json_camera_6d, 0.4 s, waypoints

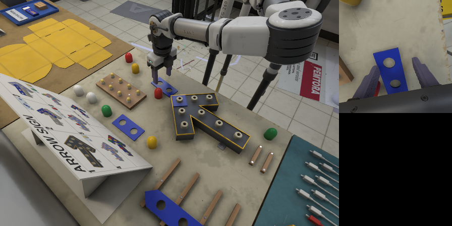R -30 -150 757, -3 59 80, 72 -55 43, 63. Base. Camera 548, 4 -60 -80
{"arm": {"position": [-0.030, -0.150, 0.757], "rotation": [-0.698, -0.589, 0.408, 0.715, -0.549, 0.432], "gripper": 0.063}, "base": [0.000, 0.000, 0.000]}

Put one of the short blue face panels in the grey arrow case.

{"arm": {"position": [-0.037, -0.140, 0.750], "rotation": [-0.698, -0.588, 0.408, 0.715, -0.548, 0.433], "gripper": 0.063}, "base": [-0.001, 0.000, 0.000]}
